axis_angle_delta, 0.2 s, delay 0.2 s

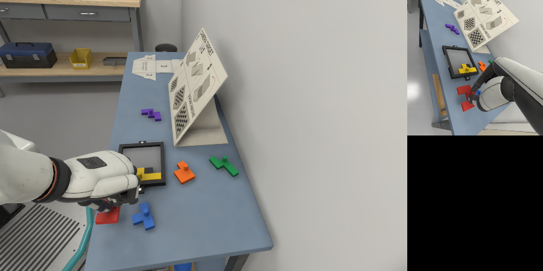R 621 58 880, -1 1 -100, 28 96 0, 0, tips 21 54 176, 23 82 177, 9 62 94, -13 58 84, -30 58 76. Base. Camera 887 -137 1352, -22 71 -67, 93 36 7

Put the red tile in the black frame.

position: -1.6 2.6 1.4; rotation: -0.02 0.01 -1.00 25.3; gripper: 0.0; thumb: 0.2 1.7 -0.6; index: 0.2 -1.6 -0.6; middle: 0.0 0.1 -0.5; ring: -0.1 0.3 -0.4; little: 0.0 0.2 -0.4
base: 0.0 0.0 0.0
